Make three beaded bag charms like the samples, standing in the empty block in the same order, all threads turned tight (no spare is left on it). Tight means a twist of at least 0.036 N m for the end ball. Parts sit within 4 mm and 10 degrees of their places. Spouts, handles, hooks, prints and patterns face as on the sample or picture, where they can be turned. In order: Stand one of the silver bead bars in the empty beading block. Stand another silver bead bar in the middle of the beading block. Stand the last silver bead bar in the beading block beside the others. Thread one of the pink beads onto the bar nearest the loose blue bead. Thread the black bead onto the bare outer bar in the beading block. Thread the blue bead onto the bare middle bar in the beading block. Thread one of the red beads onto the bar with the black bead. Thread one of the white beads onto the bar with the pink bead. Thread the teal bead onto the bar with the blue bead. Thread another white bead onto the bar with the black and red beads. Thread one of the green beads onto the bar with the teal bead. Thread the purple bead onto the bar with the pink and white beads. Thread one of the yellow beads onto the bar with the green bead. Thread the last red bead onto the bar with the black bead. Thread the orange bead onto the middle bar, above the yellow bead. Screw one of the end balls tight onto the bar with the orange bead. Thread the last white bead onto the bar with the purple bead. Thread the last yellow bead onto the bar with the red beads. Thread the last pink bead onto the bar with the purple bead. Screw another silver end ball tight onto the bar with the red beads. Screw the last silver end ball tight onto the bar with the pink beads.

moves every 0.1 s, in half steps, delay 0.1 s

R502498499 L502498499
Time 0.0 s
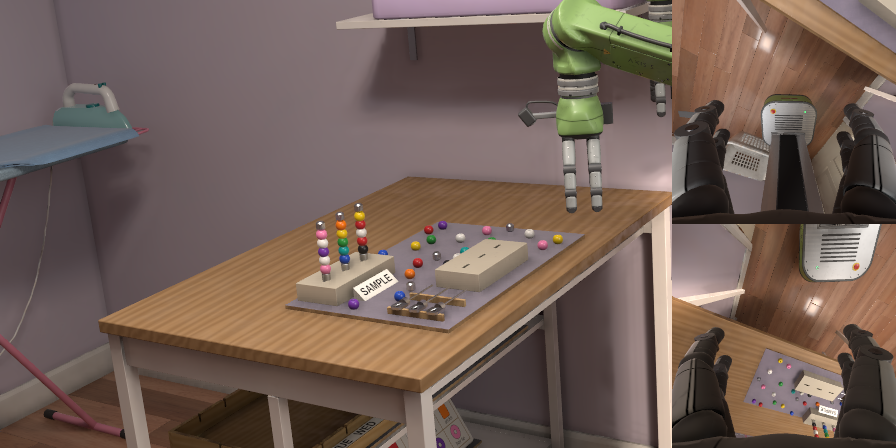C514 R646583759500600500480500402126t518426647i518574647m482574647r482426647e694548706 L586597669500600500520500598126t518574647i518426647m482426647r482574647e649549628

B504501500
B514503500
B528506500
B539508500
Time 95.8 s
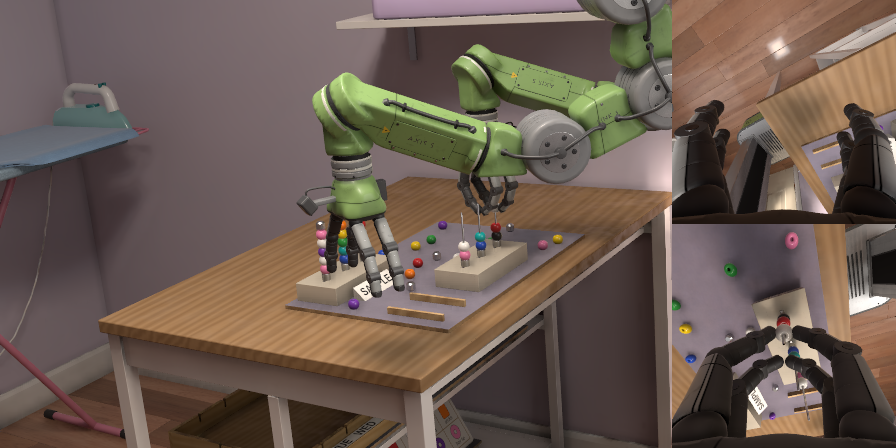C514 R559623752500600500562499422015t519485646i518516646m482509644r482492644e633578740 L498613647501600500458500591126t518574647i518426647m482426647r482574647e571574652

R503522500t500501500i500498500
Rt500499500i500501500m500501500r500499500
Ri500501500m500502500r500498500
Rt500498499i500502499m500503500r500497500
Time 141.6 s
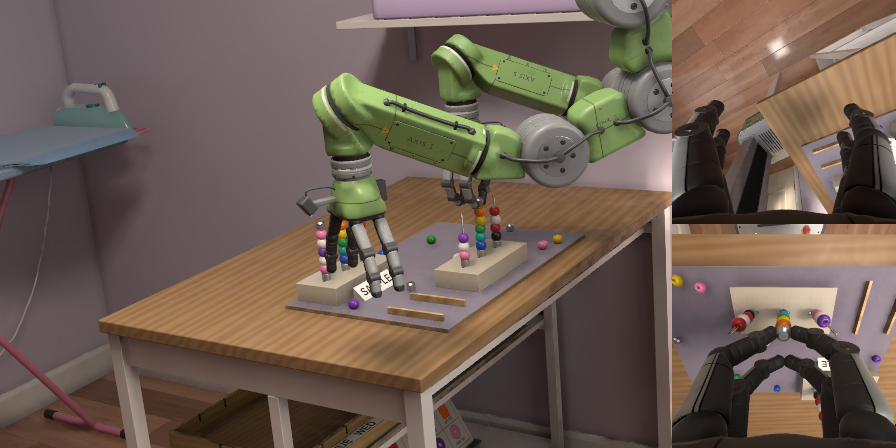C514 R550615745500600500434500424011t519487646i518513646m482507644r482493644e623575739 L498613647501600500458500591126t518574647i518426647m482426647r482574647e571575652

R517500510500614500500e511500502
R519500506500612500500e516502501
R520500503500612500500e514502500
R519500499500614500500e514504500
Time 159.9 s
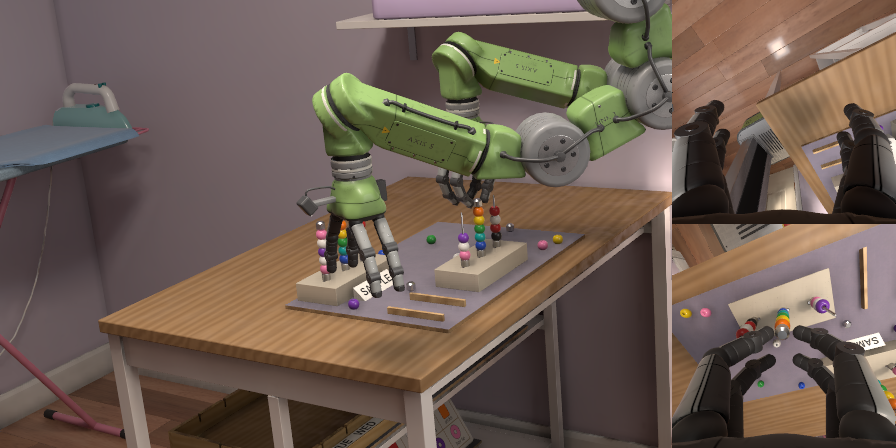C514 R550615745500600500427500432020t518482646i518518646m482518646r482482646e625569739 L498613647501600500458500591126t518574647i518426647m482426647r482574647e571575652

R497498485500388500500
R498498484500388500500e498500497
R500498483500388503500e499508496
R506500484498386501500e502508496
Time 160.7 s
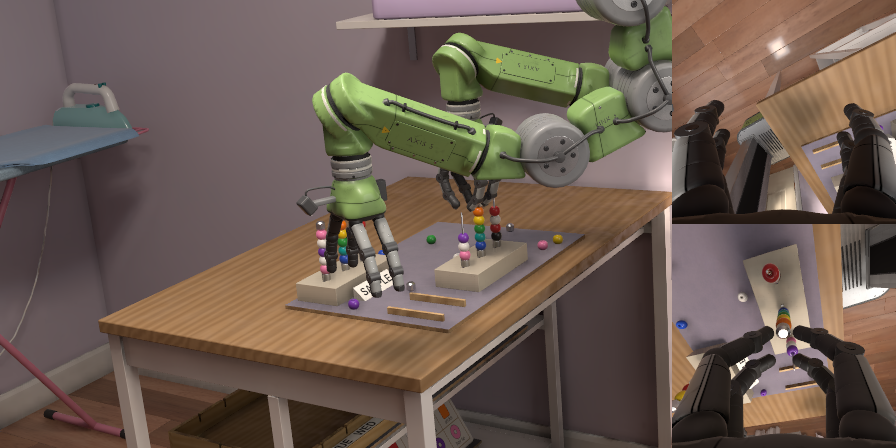C514 R550614739500600500573500431020t518482646i518518646m482518646r482482646e626567737 L498613647501600500458500591126t518574647i518426647m482426647r482574647e571575652

R520500493500386500500e512504499
R520498498498386501500e514506500
R520498500500388500500e513508501
R518498504500388500500e511506502
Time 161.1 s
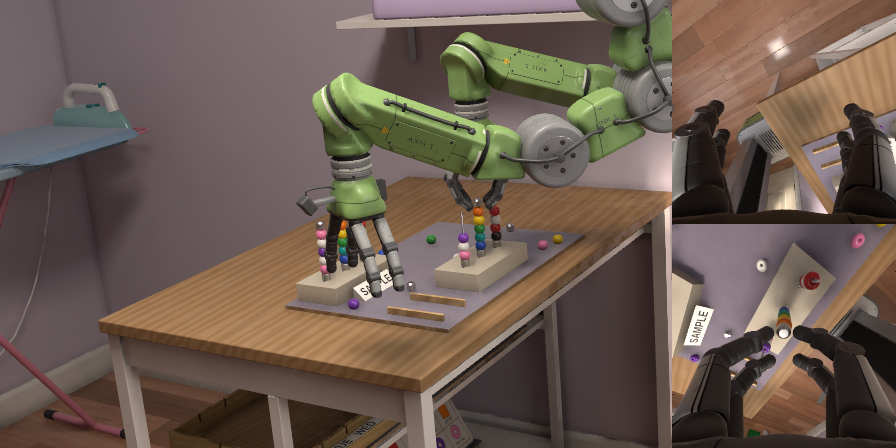C514 R553614737500600499600500506020t518482646i518518646m482518646r482482646e629568737 L498613647501600500458500591126t518574647i518426647m482426647r482574647e571575652

R517502507500386500500e511504502
R515504511500390500500e512502503
R514506512500402500500e510508503 Le500498500
R511504512500418500500t500502500i500498500m500498500r500502500e507504503
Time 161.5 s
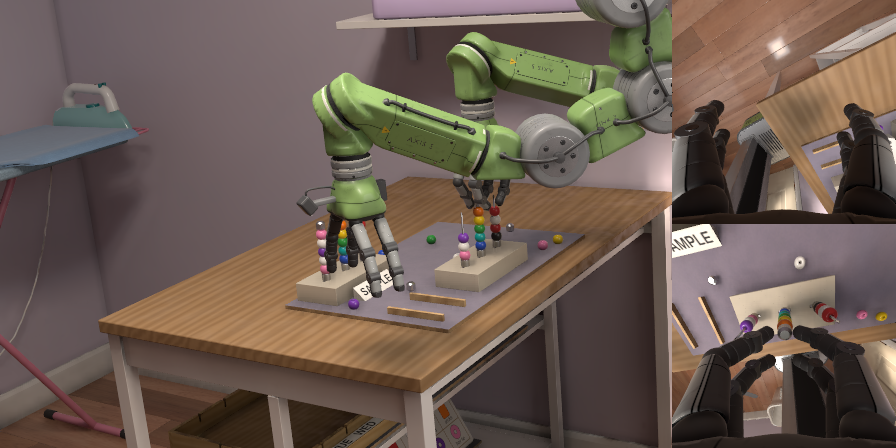C514 R556615739500600499565500576020t518482646i518518646m482518646r482482646e631569737 L498613647501600500458500591126t518574647i518426647m482426647r482574647e571575652

R507504507500450500500t500501500i500499500e504500502
Rt500505499i500493498m500493498r500507498
Rt500503500i500497500m500498500r500503500
Rt500503499i500497499m500496499r500503499
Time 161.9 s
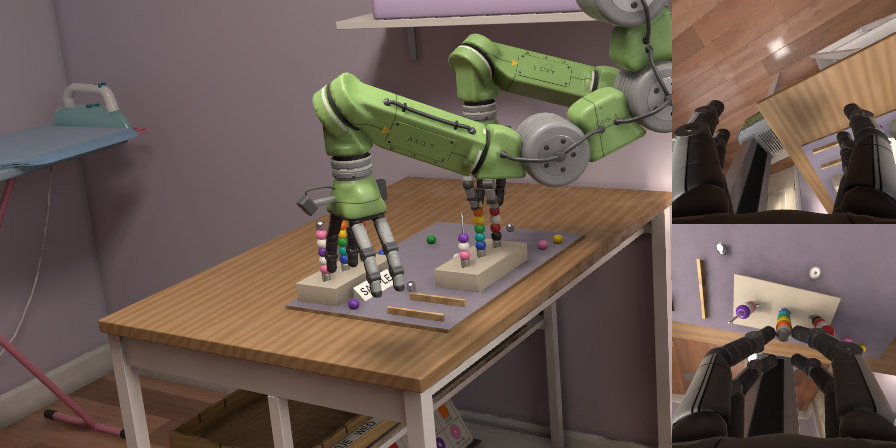C514 R557616740501600499539500592014t518485646i518515646m482514646r482486645e632570737 L498613647501600500458500591126t518574647i518426647m482426647r482574647e571575652

Rt500505498i500493498m500493498r500506498
Ri500492497m500492497r500507497
Rt500506498i500491497r500507498
Rm500496499
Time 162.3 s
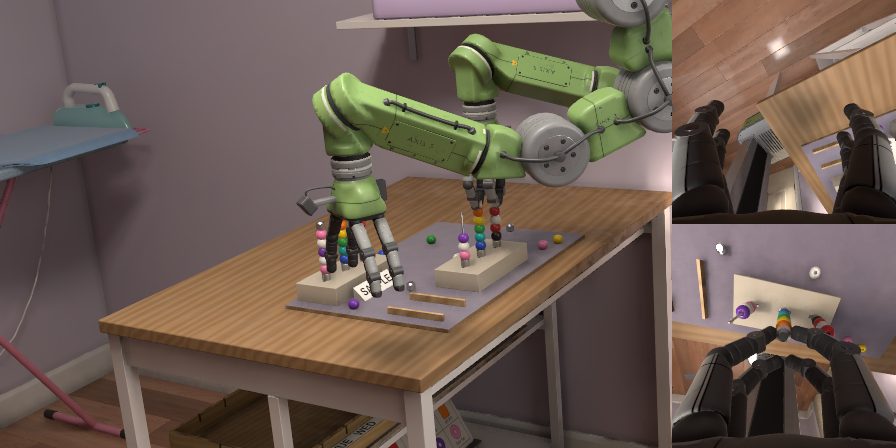C514 R557616740501600499540500592012t518486646i518514646m482507644r482492643e632570737 L498613647501600500458500591126t518574647i518426647m482426647r482574647e571575652

hold
Rt500506498i500491497
hold
hold
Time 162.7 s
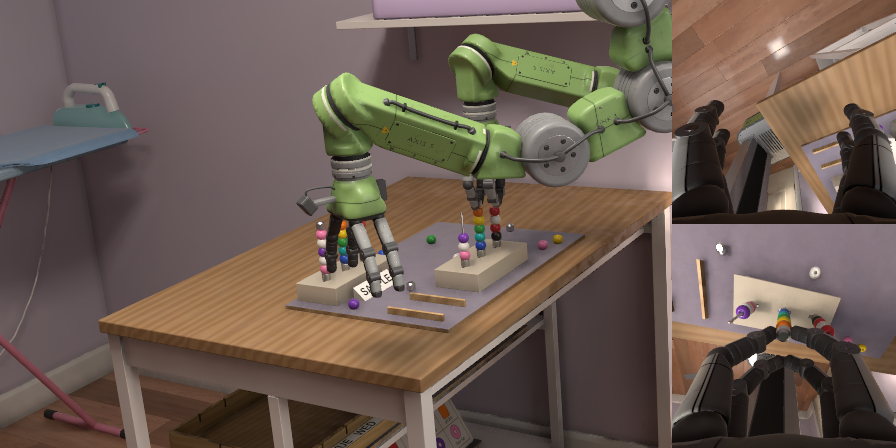C514 R557616740501600499540500592011t518486646i518514646m482506644r482493644e632570737 L498613647501600500458500591126t518574647i518426647m482426647r482574647e571575652

R499498496500532500500t500510496i500485494m500492496r500508496
R497498492500566500500t500515494i500479491m500486493r500514493
R492498489500590500500i500479490r500514493
R489498488500604500500t500515493i500479490m500486493r500514493
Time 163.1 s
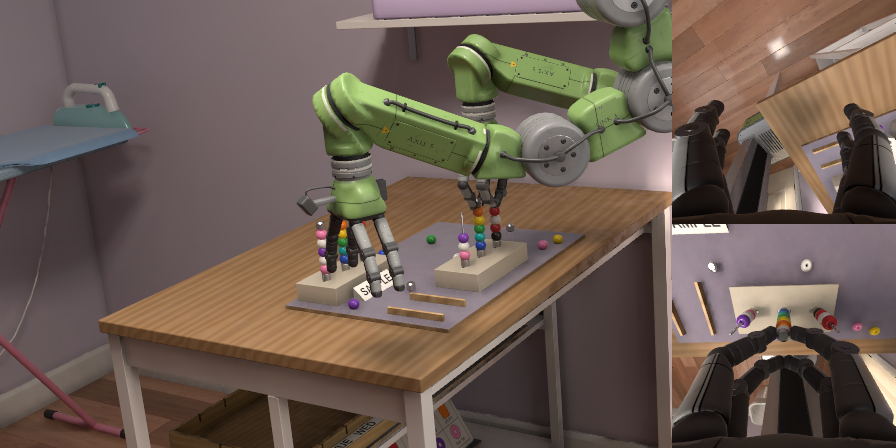C514 R556615739501600499566500575010t518487646i518513645m482505643r482494643e631571737 L498613647501600500458500591126t518574647i518426647m482426647r482574647e571575652

R487498492500610500500
R487498495500612500500
R486498498501612502500e483508500
R486500500501612502500e486500500
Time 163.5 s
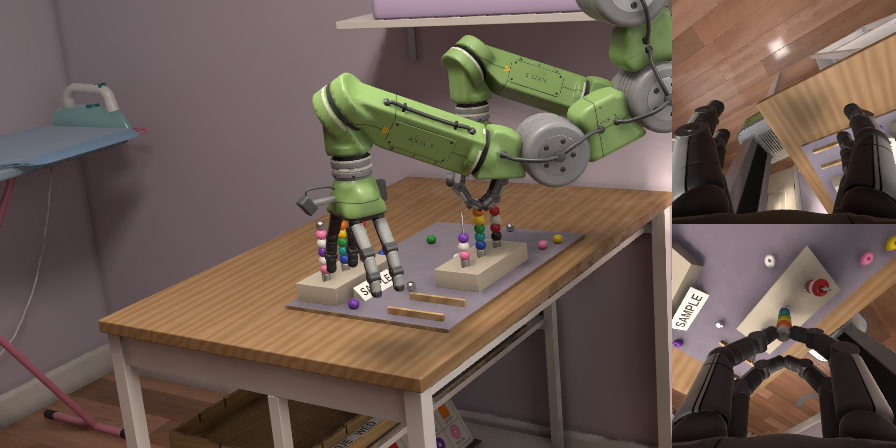C514 R553615737500600499600500506009t518487646i518513645m482505643r482494643e627575737 L498613647501600500458500591126t518574647i518426647m482426647r482574647e571575652

R486500505498612501500e484498502
R487498509498614501500e482504503 Le498498501
R489498513500614500500e485502503
R490498514500612500500
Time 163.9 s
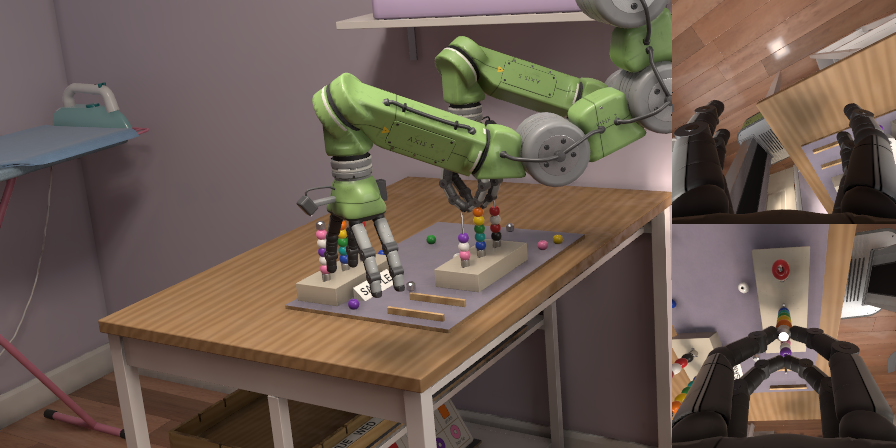C514 R550616738499600499572500431009t518487646i518513645m482505643r482494643e625575737 L498613647501600500458500591126t518574647i518426647m482426647r482574647e571575652

R494498516500612500500e491500504
R497498517500612500500e495496503
R503498518500612500500e496496505
R506500518500612500500e501500504
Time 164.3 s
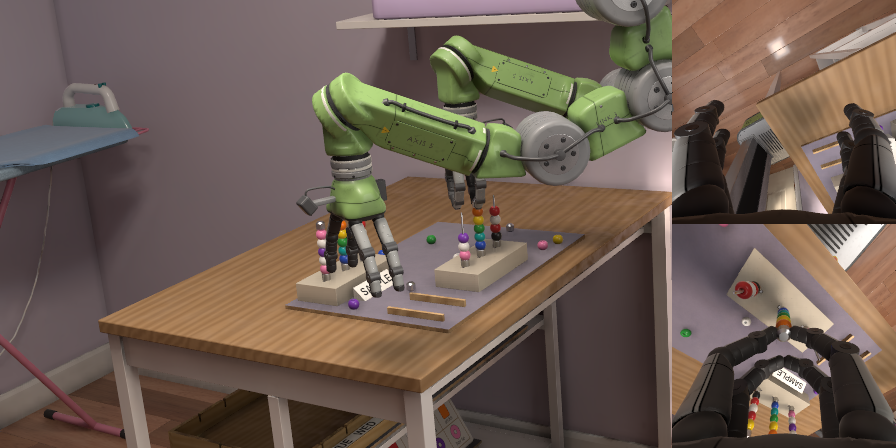C514 R548616742499600500499500400009t518487646i518513645m482505643r482494643e623575738 L498613647501600500458500591126t518574647i518426647m482426647r482574647e571574652

R508498519500612500500e503500505
R512498516500612500500e505500504
R514498512500610500500e508500504
R514500510500604500500e510500503
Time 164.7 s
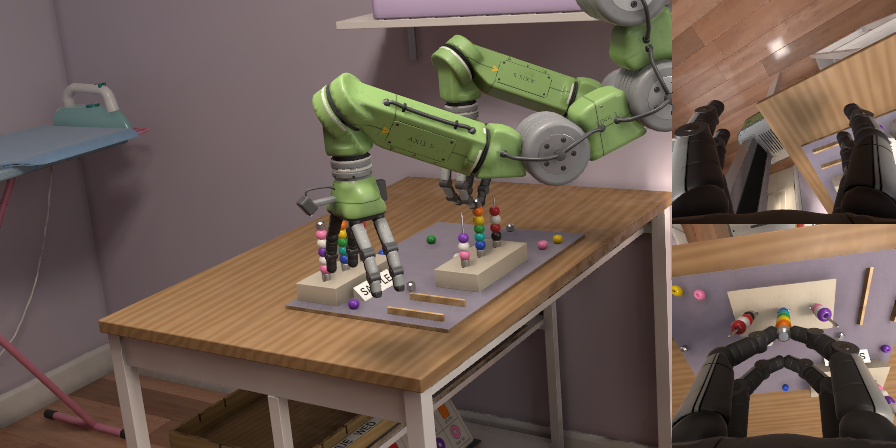C514 R550616745500600501427500432009t518487646i518513645m482505643r482494643e623576739 L498613647501600500458500591126t518574647i518426647m482426647r482574647e571574652

R515500507500590500500e510498503 Le496508501
R513498505500576500500e508498501
R514498502500568500500e508498501
R513498501500566500500e510498500
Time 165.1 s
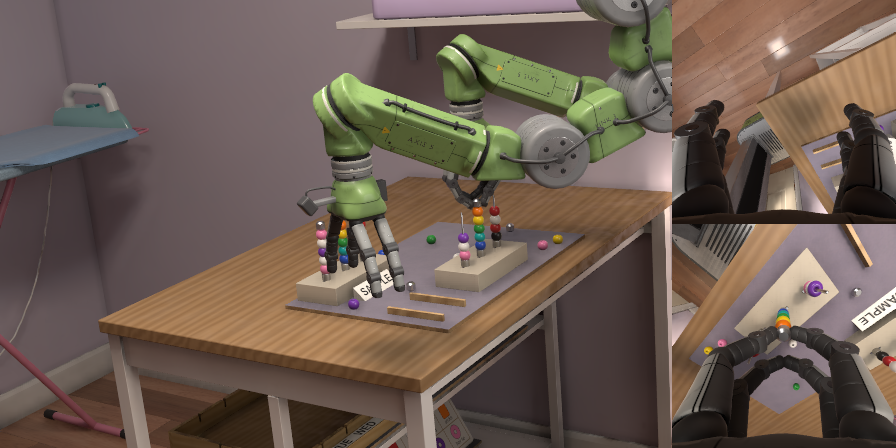C514 R552616747500600501401500488009t518487646i518513645m482505643r482494643e625575739 L498613647501600500458500591126t518574647i518426647m482426647r482574647e571575652

R513500501498566501500e510500500
R512500499498566501500e507504500
R512498496500564500500
R512498496500558500500
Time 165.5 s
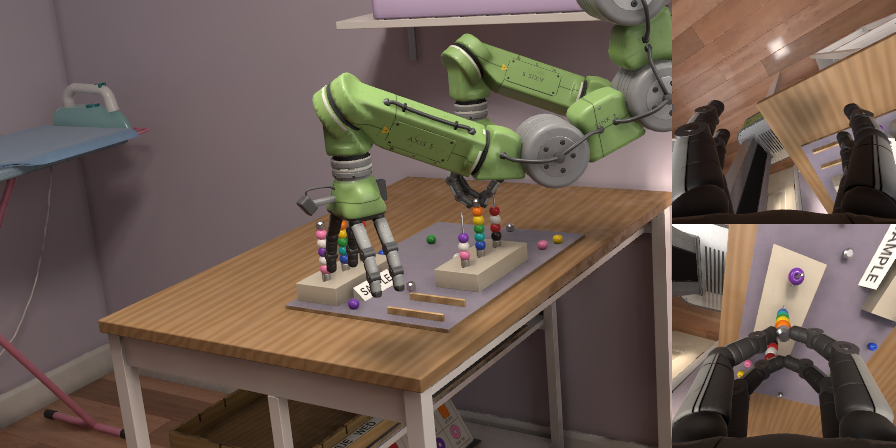C514 R554616746500600500406500535009t518487646i518513645m482505643r482494643e628576739 L498613647501600500458500591126t518574647i518426647m482426647r482574647e571575652

R507498500500536500500
R503500500
hold
hold
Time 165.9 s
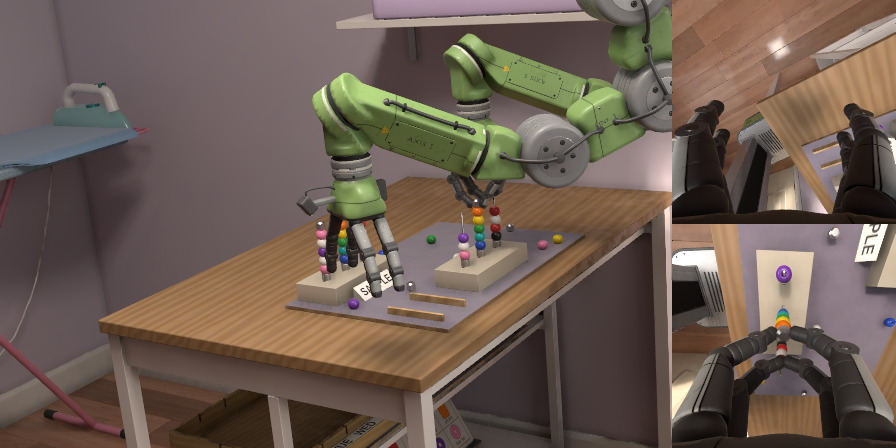C514 R555616746501600500416500554009t518487646i518513645m482505643r482494643e628577739 L498613647501600500458500591126t518574647i518426647m482426647r482574647e571575652

R503498500
hold
Rt500511495i500483493m500490495r500510495
Rt500504499i500494498m500496499r500504499
Rt500499500i500501500m500501500r500499500
Rt500499500i500501500m500501500r500499500
Rt500499500i500502500m500502500r500498500
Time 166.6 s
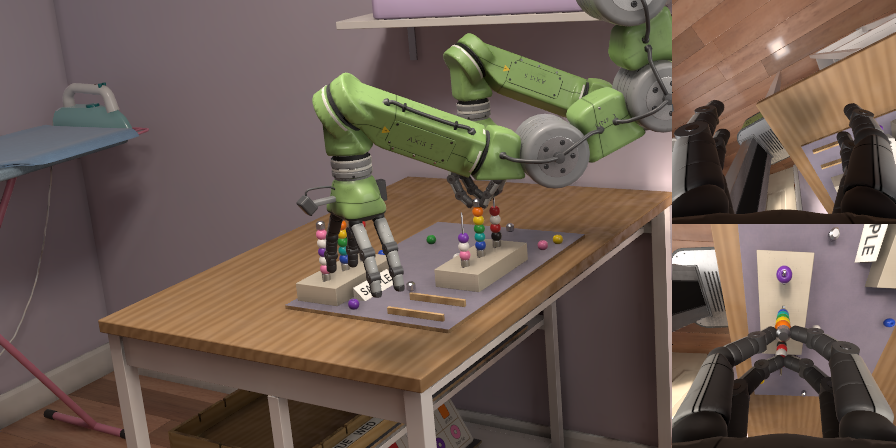C514 R555616746501600500416500554012t518486646i518514646m482506644r482493644e628577739 L498613647501600500458500591126t518574647i518426647m482426647r482574647e571575652

Rt500498500i500502500m500502500r500498500
Rt500497500i500503500m500503500r500497500
hold
Rm500507501r500494501
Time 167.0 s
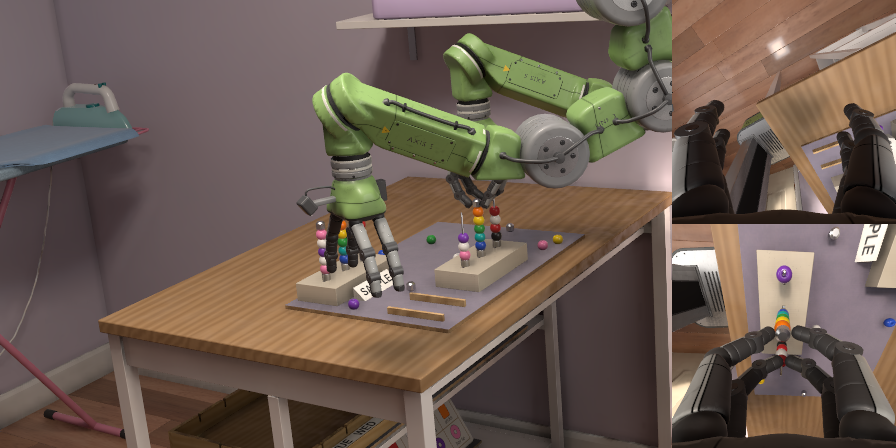C514 R555616746501600500416500554018t518483646i518517646m482509644r482490644e628577739 L498613647501600500458500591126t518574647i518426647m482426647r482574647e571575652

Rt500499500i500501500m500508502r500493502
Ri500501500m500508502r500493502
Rt500499500r500495502
Rm500503501
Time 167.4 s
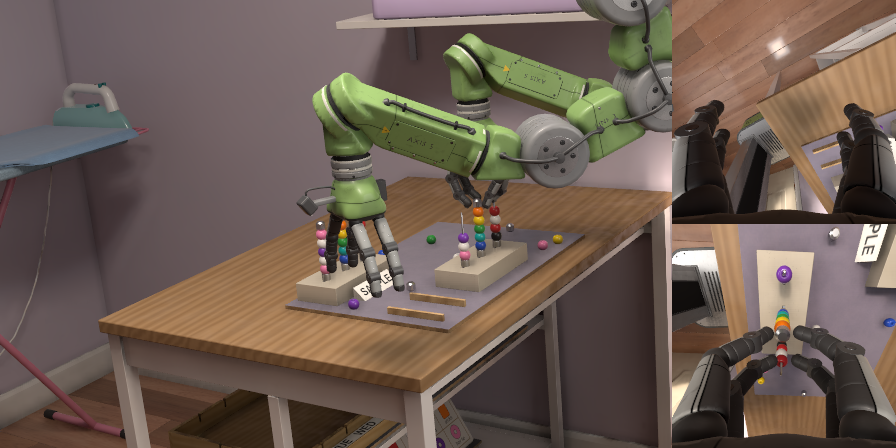C514 R555616746501600500416500554020t518481646i518518646m482517646r482483645e628577739 L498613647501600500458500591126t518574647i518426647m482426647r482574647e571575652

Ri500501501m500502501r500498501
hold
R503496500
R501482502500498500500
R497466507500490500500
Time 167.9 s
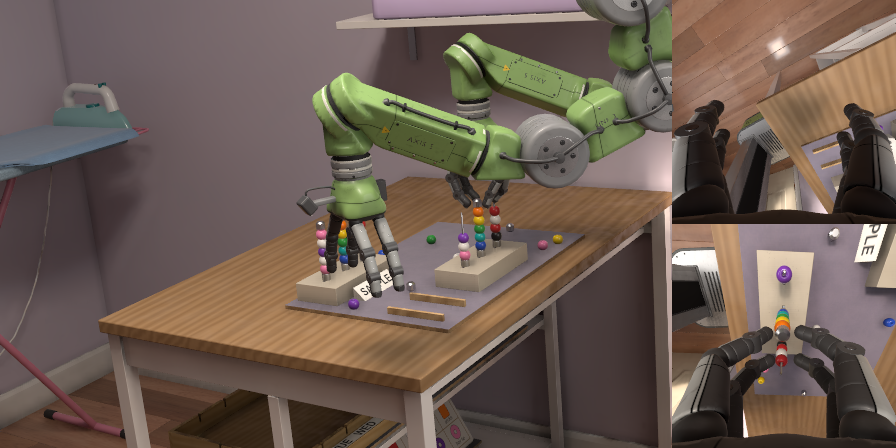C514 R555615746501600500416500554022t518481646i518519647m482519647r482481647e628577739 L498613647501600500458500591126t518574647i518426647m482426647r482574647e571575652

R486464522500476500500
R475474537500462500500
R466500549500444500500
R465526550500428500500
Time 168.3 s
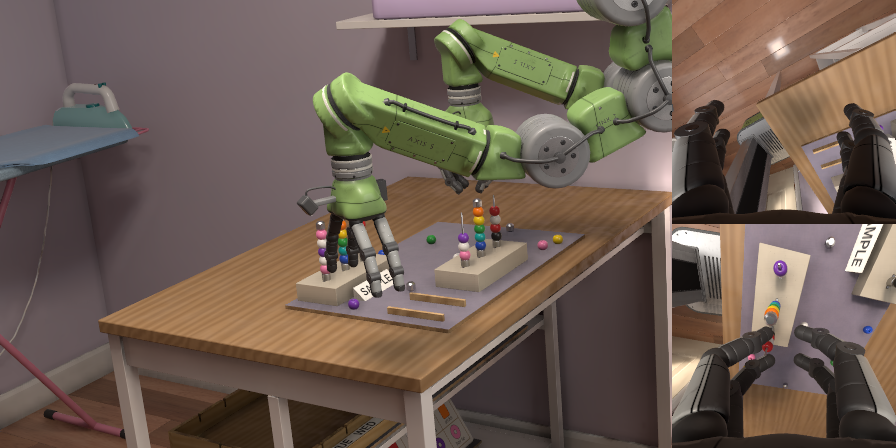C514 R552609750501600500408501540022t518481646i518519647m482519647r482481647e624571740 L498613647501600500458500591126t518574647i518426647m482426647r482574647e571575652

R468546545498422501500
R472558540500422503500
R479566532500420503500
R483570524500420503500
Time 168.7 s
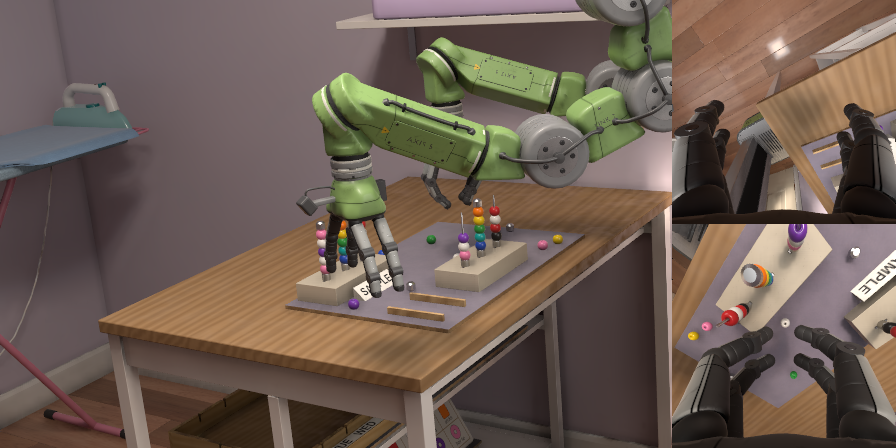C514 R544620761501600500402501480022t518481646i518519647m482519647r482481647e618572744 L498613647501600500458500591126t518574647i518426647m482426647r482574647e571575652

R487576519500426503500
R490578514500436503500
R497568510501458502500
R501552504501480502500
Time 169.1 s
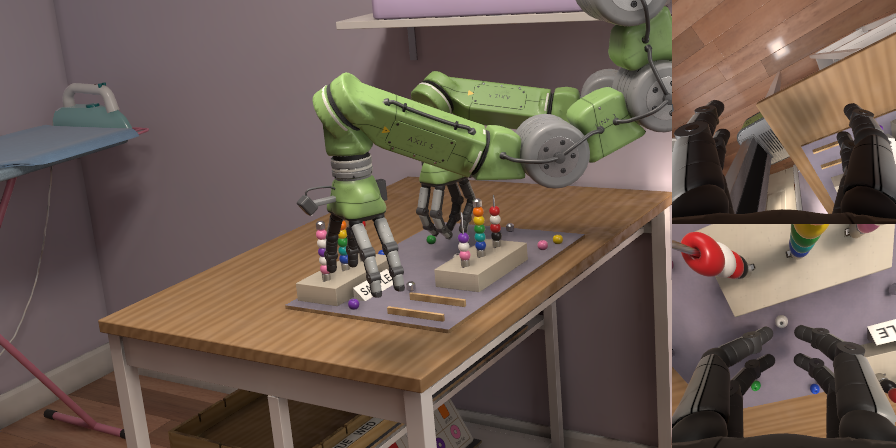C514 R541633764501600499421500439022t518481646i518519647m482519647r482481647e616576746 L498613647501600500458500591126t518574647i518426647m482426647r482574647e571575652

R501528502
R503508500500498503500
hold
hold
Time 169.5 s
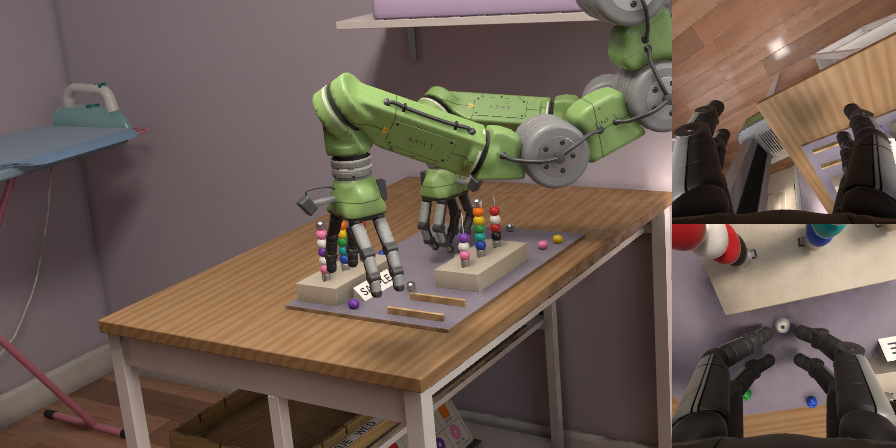C514 R541640765500600499427500431022t518481646i518519647m482519647r482481647e616579746 L498613647501600500458500591126t518574647i518426647m482426647r482574647e571575652

R501512502501502502500
R501526502503502500500t500502500i500496500m500497500r500503500
R503532500t500504500i500495500m500495500r500505500
R503528500t500504500
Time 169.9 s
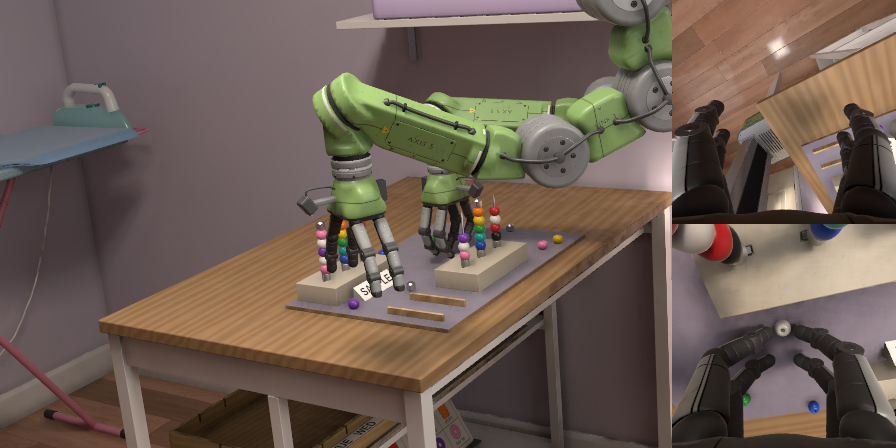C514 R541644765500600500427500432020t518482646i518518647m482518647r482482647e616580746 L498613647501600500458500591126t518574647i518426647m482426647r482574647e571575652

R503516500t500503499i500494498m500495498r500505498
Rt500505498i500490496m500492497r500508497
hold
Rt500506498
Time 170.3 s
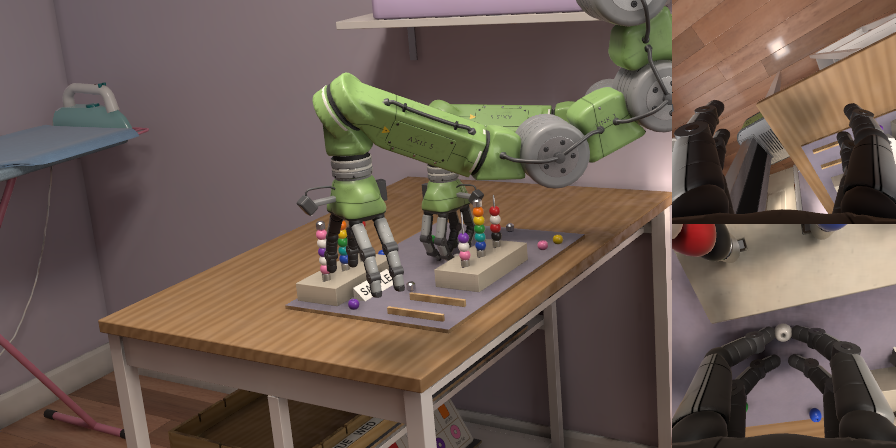C514 R541647765500600500427500432015t518484646i518515646m482511645r482489645e616581746 L498613647501600500458500591126t518574647i518426647m482426647r482574647e571575652

hold
hold
hold
R503482498500498500500
R503460493500494500500
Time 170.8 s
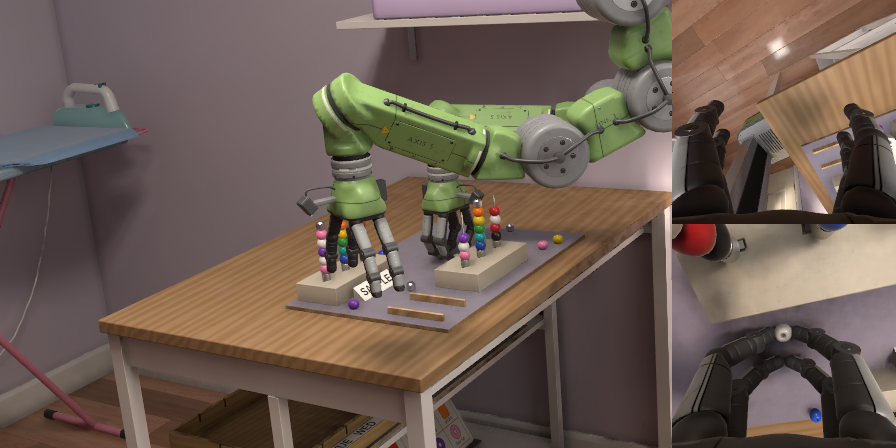C514 R541647765500600500427500432014t518484646i518515646m482508644r482492644e616581746 L498613647501600500458500591126t518574647i518426647m482426647r482574647e571575652

R501430477500482500500
R500412458500468500500
R500406441500454500500
R500410431500448500500
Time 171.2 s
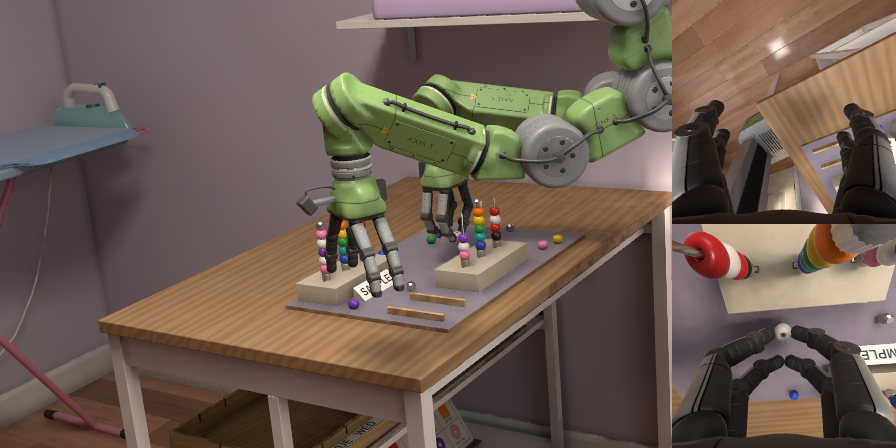C514 R541632759499600501439500421014t518484646i518515646m482508644r482492644e617577744 L498613647501600500458500591126t518574647i518426647m482426647r482574647e571575652

R501414423500444500500
R499420417500444497500
R500432414500452497500
R499448417499464498500
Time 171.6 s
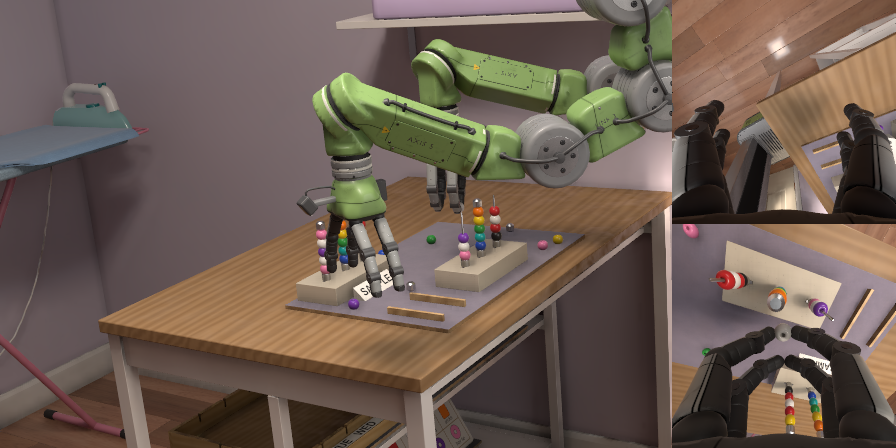C514 R540615742499600501474501403014t518484646i518515646m482508644r482492644e616569739 L498613647501600500458500591126t518574647i518426647m482426647r482574647e571575652

R502478437499478498500
R502502462
R503508483498498501500
Re502498499
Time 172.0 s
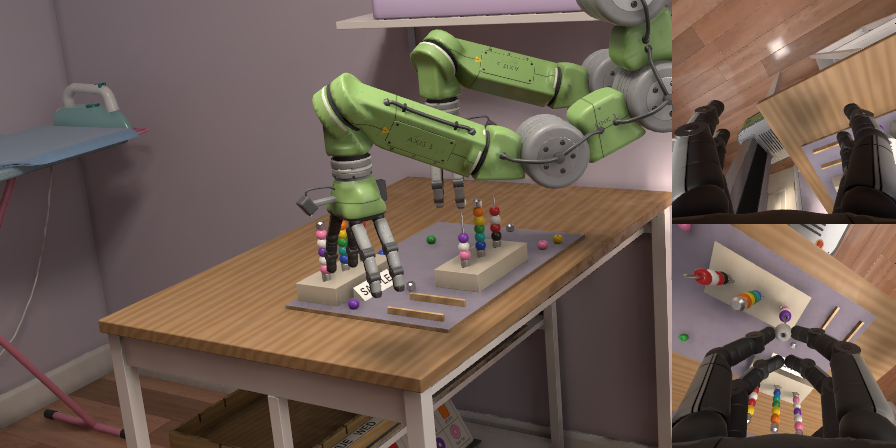C514 R540611730500600501488501401014t518484646i518515646m482508644r482492644e615566735 L498613647501600500458500591126t518574647i518426647m482426647r482574647e571575652

hold
R503500500
R503502500
R503508500
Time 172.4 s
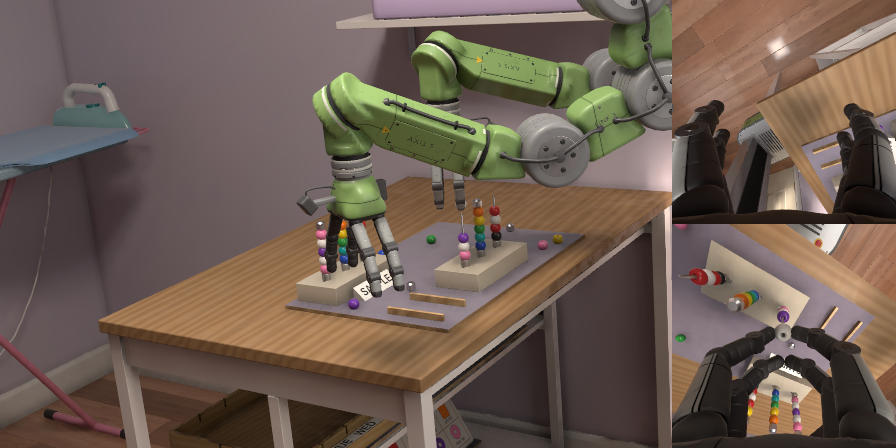C514 R540611730499600500488500401014t518484646i518515646m482508644r482492644e615565734 L498613647501600500458500591126t518574647i518426647m482426647r482574647e571575652

R502518503499500498500
R502530503i500492498
R503536500
R503542500
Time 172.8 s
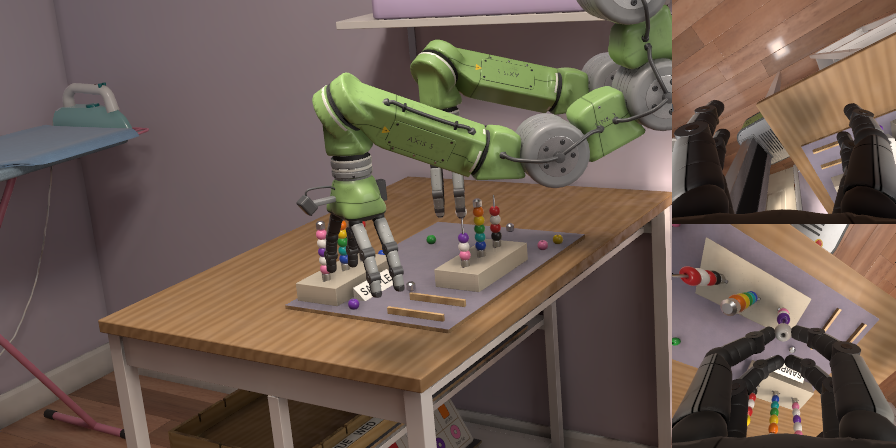C514 R540616731500600500488500401014t518484646i518515647m482508644r482492644e615567735 L498613647501600500458500591126t518574647i518426647m482426647r482574647e571575652

R503538500t500505499i500494498
R503524500t500501499i500498499
R503508500t500499500i500501500m500501500r500499500
Rt500498500i500501500m500502500r500498500
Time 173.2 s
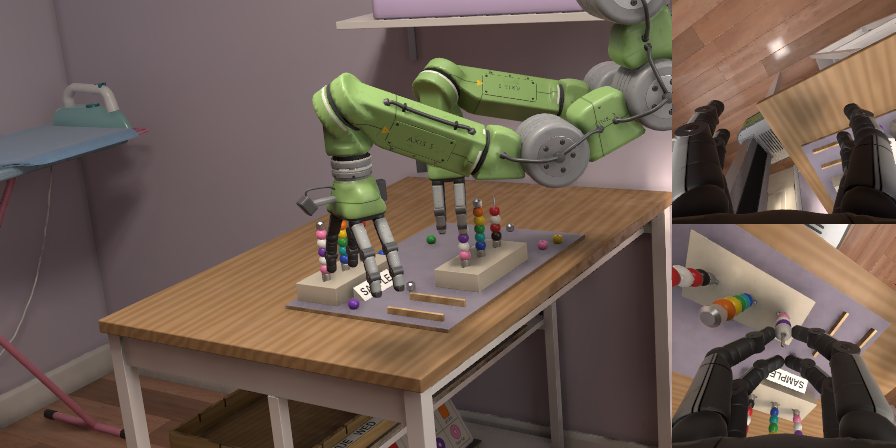C514 R540623730500600500488500401016t518484646i518516647m482508644r482492644e616571735 L498613647501600500458500591126t518574647i518426647m482426647r482574647e571575652

Rt500498500i500502500m500503500r500497500
Rt500498500i500502500m500503500r500497500
Rt500497499i500503499m500503500r500497500
Rt500499500i500503500m500507502r500493502
Rt500499500m500508502r500492502
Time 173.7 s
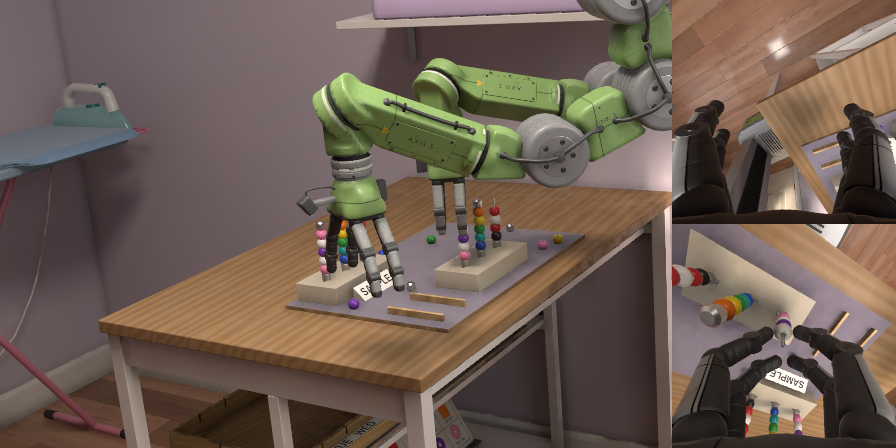C514 R540623730500600500488500401021t518481646i518518647m482511644r482489644e616571735 L498613647501600500458500591126t518574647i518426647m482426647r482574647e571575652

Rm500507502r500493502
Rr500495501
Rm500503501
hold
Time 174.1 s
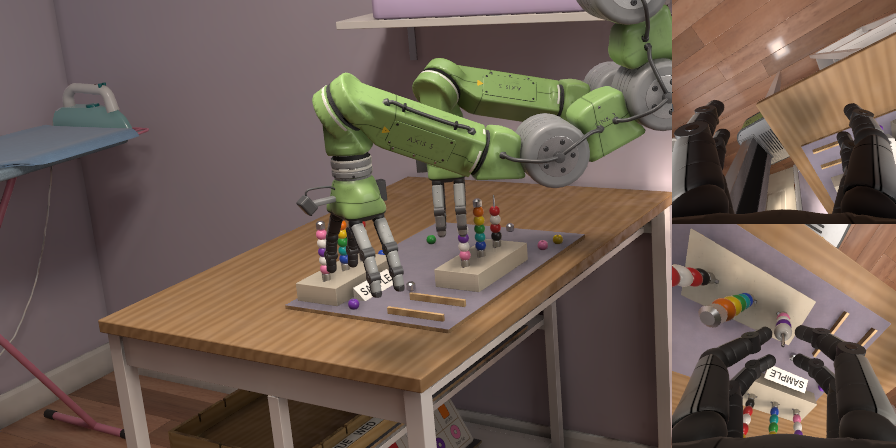C514 R540623730500600500488500401024t518480646i518520647m482519646r482481646e616571735 L498613647501600500458500591126t518574647i518426647m482426647r482574647e571575652

hold
R504478502
R509454506500504500500
R523430518500514500500
R542424534500524500500
